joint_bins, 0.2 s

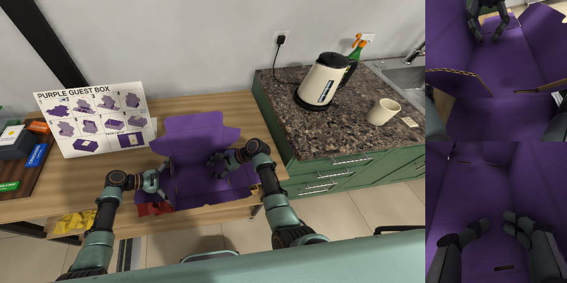R joints 8 -3 81 42 -82 -10, 492 -50 822, 13 70 -70, 98 3 22, 22, tips 0 -19 144, 12 20 147, -12 20 147. L joints 3 8 77 71 -77 -21, 458 98 815, 16 -86 -48, -97 -5 -25, 126, tips 0 101 126, 12 -104 127, -12 -102 129. Torso joints 780. Base. Head -7 54. Camera 122 -8 1532, 58 -7 -81, -12 -99 0

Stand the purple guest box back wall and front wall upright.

128 128 128 128 128 128 81 128 128 128 128 128 128 128 128 128 129 128 127 129 127 130 255 128 122 134 128 128 128 128 135 132 128 128 128 128 128 128
